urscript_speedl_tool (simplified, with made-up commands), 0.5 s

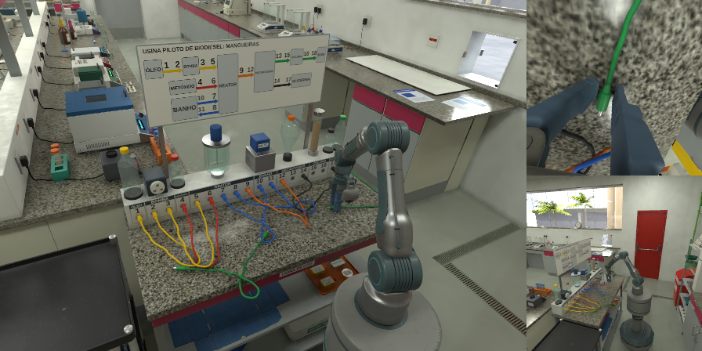R 372 949 1182, -2 98 -18, 17 -18 -97, 26. Base. Camera 962, 2 55 83, 100 -4 0

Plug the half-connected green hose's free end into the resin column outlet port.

speedl(in_tool([0.000, -0.001, 0.000, 0.00, 0.00, 0.00]), a=5)
rq_move(255)
set_base([0.000, 0.000, 0.000])
